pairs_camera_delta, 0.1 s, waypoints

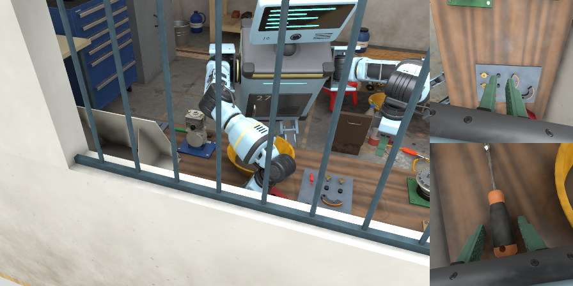R 84 171 1158, -52 47 72, 47 -54 70, 54. L 492 20 1023, 1 81 59, -50 51 -70, 16. Base. Camera 846, -1 -80 -60

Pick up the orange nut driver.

R: position x=+0 y=+5 z=+3 rotation rx=+0.2 ry=+0.8 rz=-0.1 grip=-54 | L: position x=+0 y=+0 z=+0 rotation rx=+0.3 ry=-0.3 rz=-0.6 | base forward=+0 left=+0 turn_left=+0.0
